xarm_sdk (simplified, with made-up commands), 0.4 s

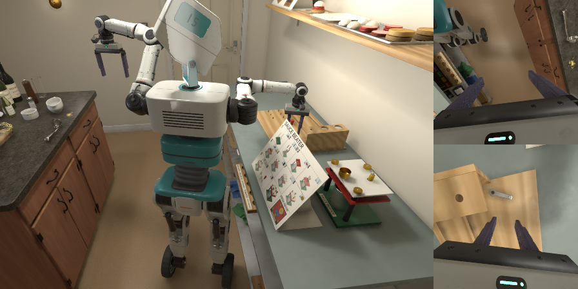R 404 -501 72, 0 0 -100, 3 100 0, 53. L 329 502 383, 0 0 -100, 0 100 0, 128. Base. Camera -906 -289 835, 81 15 -56, 18 -98 -1
right.set_servo_cartesian([404.3, -501.5, 72.2, 179.8, -0.2, 178.2])
right.set_gripper_position(351)
left.set_servo_cartesian([328.8, 501.8, 383.3, 180.0, 0.0, -180.0])
left.set_gripper_position(850)
base.move(0.0, 0.0, 0.0)

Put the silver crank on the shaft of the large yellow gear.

right.set_servo_cartesian([360.3, -499.2, 52.5, 179.8, -0.1, 177.9])
right.set_gripper_position(191)
left.set_servo_cartesian([328.7, 501.7, 383.3, 180.0, 0.0, -180.0])
